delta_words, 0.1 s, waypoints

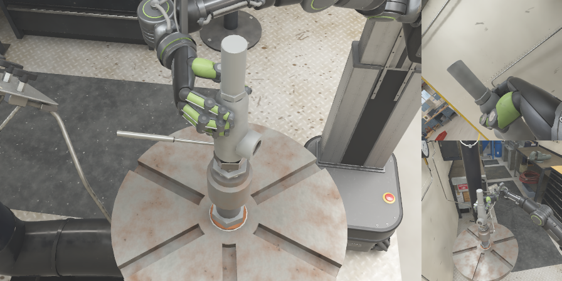R 23 483 394, 90 11 -43, -43 0 -90, 42, tips 16 20 113, 25 78 114, 7 78 114, -11 81 111, -28 81 98. Camera 868, -2 83 56, 100 2 0

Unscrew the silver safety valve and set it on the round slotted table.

R left 1 tipaway 0 open 7t500496500i500504500m500505500r500504500l500503499
